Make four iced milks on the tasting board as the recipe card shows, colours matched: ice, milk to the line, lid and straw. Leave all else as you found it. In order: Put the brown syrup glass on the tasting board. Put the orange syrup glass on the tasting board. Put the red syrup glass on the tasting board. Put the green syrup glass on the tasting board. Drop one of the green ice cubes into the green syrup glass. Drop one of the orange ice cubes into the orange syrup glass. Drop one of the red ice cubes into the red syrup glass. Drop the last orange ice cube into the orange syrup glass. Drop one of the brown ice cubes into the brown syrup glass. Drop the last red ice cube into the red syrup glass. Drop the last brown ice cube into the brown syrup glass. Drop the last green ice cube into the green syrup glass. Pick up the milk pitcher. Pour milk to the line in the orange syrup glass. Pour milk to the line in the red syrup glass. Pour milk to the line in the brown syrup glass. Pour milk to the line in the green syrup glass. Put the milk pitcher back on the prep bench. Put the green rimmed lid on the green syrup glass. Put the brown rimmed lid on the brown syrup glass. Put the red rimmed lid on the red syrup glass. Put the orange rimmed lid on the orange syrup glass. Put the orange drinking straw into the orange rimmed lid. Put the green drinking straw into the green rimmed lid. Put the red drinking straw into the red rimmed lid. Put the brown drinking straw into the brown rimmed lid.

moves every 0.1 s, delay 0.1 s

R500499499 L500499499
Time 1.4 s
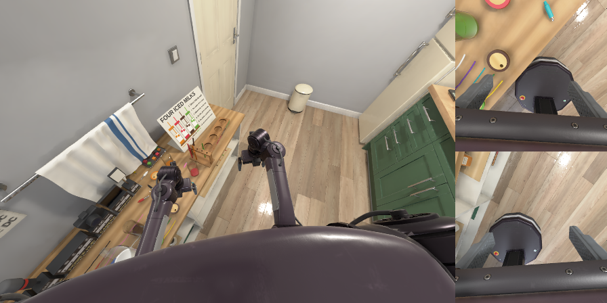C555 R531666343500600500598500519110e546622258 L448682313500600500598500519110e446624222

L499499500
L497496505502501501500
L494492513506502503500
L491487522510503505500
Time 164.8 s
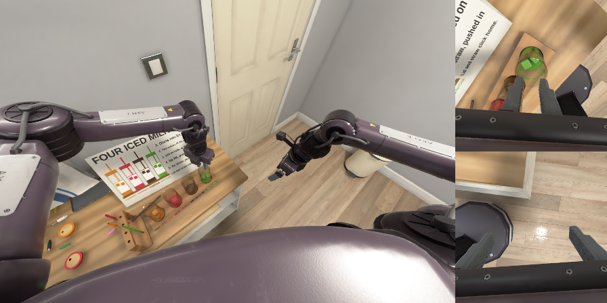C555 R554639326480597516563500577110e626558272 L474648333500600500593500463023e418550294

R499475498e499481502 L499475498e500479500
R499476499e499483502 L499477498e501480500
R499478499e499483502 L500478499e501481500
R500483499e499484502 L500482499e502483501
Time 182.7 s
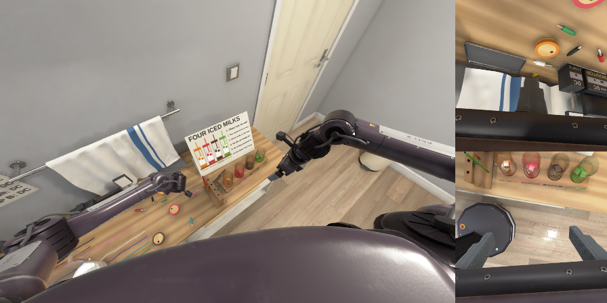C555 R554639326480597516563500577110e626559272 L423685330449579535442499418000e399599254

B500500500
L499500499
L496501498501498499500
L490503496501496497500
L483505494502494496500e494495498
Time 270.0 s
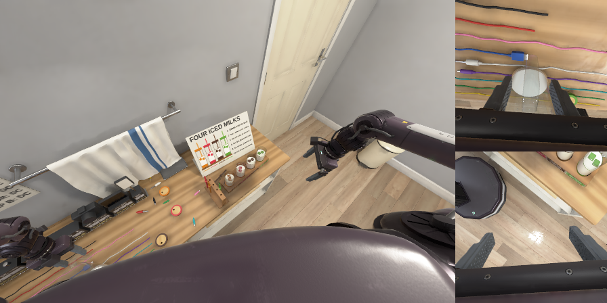C555 R589647332474597504516500599110e630551264 L345690248515597481578500563055e374567230

L498465504500504499505
L504471502501511498500
L510481499502519498503
L514488496502524498500
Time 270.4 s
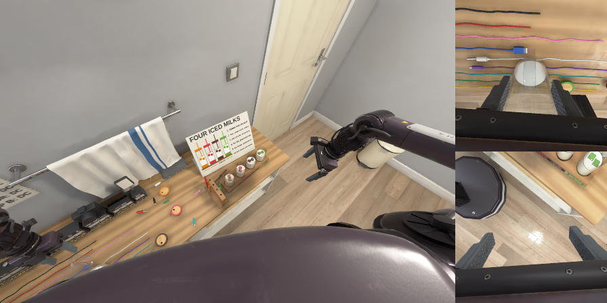C555 R589647332474597504516500599110e630551265 L345678250514597481585498553060e372559224

L515490494502525498500
L515491494503526498500
L516492495503526498500
L516492495502526498503
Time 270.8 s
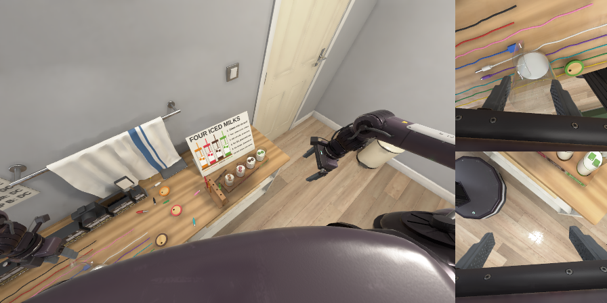C555 R589647332474597504516500599110e630551265 L352674248509598480599494516058e372554217

L516493495502526498505
L516495495502525497500
L515496495503525497500
L515498495503526498500
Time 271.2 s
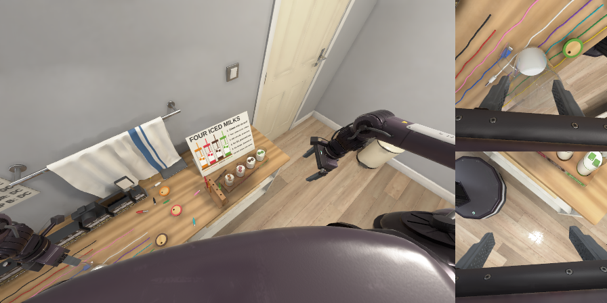C555 R589647332474596504516500599110e630551265 L359671246505598481597491476063e373550211

L516499494502526498500e501497489
L516499495502525498500e501498490
L516499495503525498504e501497490
L515500495503526498500e502496492
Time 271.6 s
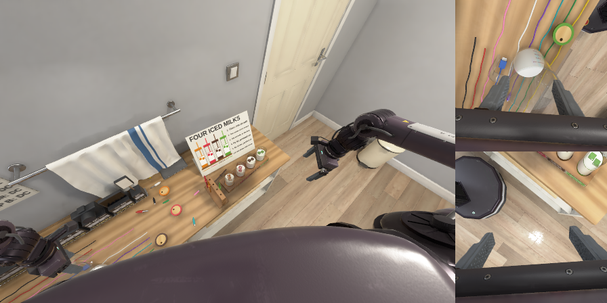C555 R589647332474597504516500599110e630551265 L365670245500599483580490441063e374548206

L515501495502526498506
L516500495502526497500
L516499496503526497500
L516500495503526498500
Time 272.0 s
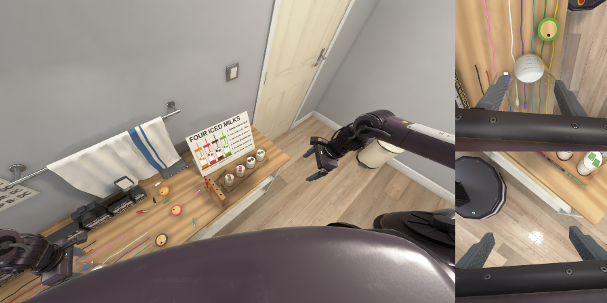C555 R589647333474597504516500599110e630551265 L372671243498599487550490414069e375546203

L516503495503525498503
L516510495502525498500
L516517496502526498500
L517526496503526498500
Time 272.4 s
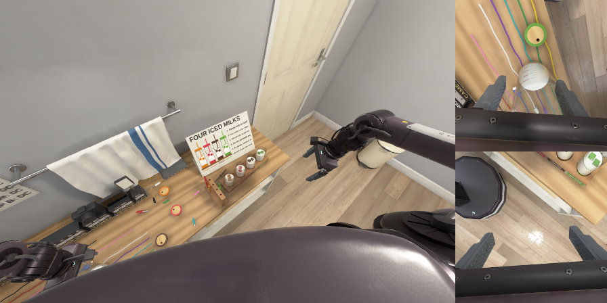C554 R589647333474596504516500599110e630551265 L379674241497600492512492401072e375544201

L516534496503526498503
L516537495503526498500
L516537495503525498500
L514533496502522498500
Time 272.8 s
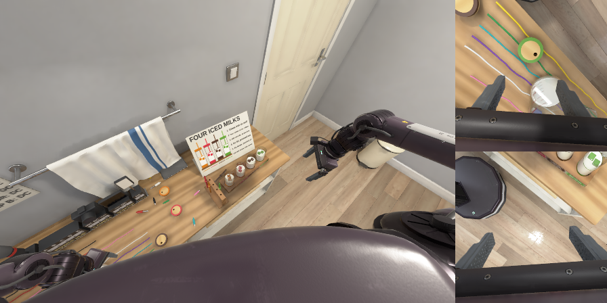C555 R589647333474597504516500599110e630551265 L386689240498600497472497404075e373550209

L512527496502519498500
L509519497502514499500
L506512497501509499500
L503506499
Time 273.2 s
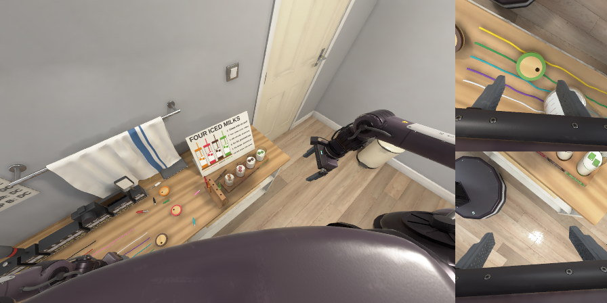C555 R589647333474597504516500599110e630551265 L391700239500600500449500414075e372559217

L501502499
hold
hold
L499511499
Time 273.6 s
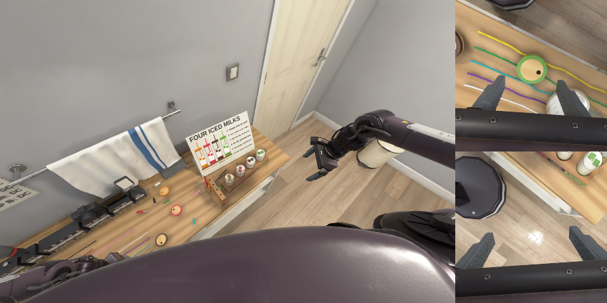C555 R589647332474596504516500599110e630551265 L391701239500600500447500415075e372560218

L499523498e502517519
L499528498
L498526501501501501500
L500522499
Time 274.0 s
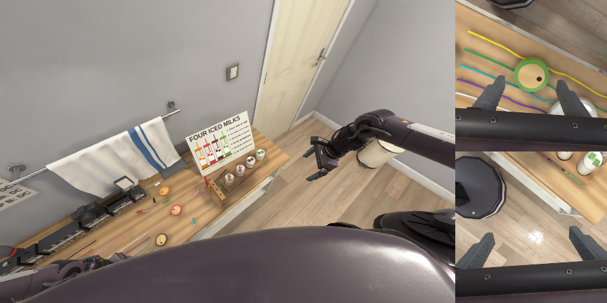C555 R589647333474597504516500599110e630551265 L391710238500600500447500415075e373567225

L500518499e506517505
L500510499e504511500
L500503497
L500500500
